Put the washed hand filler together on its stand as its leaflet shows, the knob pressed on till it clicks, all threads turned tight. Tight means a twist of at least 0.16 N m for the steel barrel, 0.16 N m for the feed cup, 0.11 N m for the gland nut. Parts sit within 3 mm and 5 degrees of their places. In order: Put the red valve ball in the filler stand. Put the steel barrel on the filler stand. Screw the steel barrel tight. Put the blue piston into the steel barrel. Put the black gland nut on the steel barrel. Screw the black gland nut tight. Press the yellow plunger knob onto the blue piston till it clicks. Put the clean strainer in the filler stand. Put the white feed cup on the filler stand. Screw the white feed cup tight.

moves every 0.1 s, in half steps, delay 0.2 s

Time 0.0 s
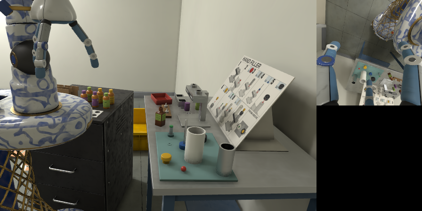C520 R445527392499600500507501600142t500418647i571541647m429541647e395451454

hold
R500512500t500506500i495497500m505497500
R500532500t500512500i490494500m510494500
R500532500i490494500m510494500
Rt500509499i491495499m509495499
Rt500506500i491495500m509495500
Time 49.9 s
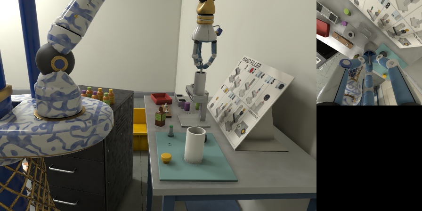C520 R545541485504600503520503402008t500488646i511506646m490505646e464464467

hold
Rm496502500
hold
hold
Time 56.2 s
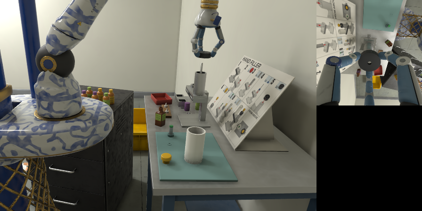C520 R545530484500600499403500524048t500469646i528516646m472516646e471466448

R501508506
R501502503501500498500
hold
hold
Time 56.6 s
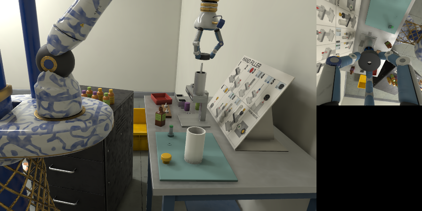C520 R545531485500600500402500519048t500469646i528516646m472516646e472467449

hold
hold
hold
R500516500499500502500
R502532501
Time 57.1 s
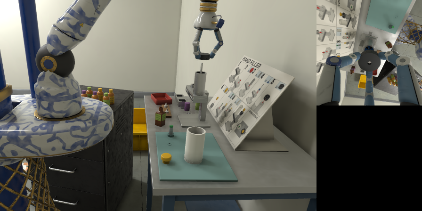C520 R545531485500600500402500519048t500469646i528516646m472516646e472466449

R502536501499500502500
R500532500
R498532499502500497500
R498532496506500495500
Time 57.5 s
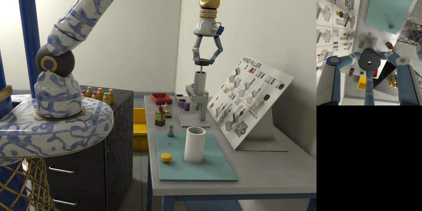C520 R545538485499600499402499519048t500469646i528516646m472516646e474468449

R496524495
R497516498502500497500
R500508500
R502502501
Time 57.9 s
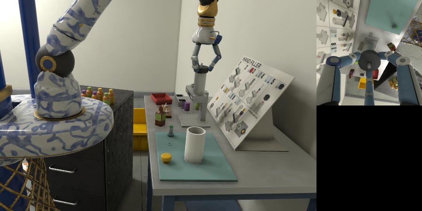C520 R545544485502600502402502519048t500469646i528516646m472516646e473466447

R503502502
R502502504
R502504504498500503500
R502506501497500505500
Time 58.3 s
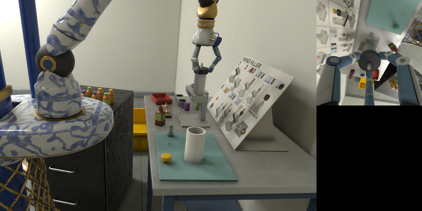C520 R545545485502600502402502519048t500469646i528516646m472516646e473467447

R500506500496500502500
R498506499496500502500
Rt500511497i484491494m516490494
hold
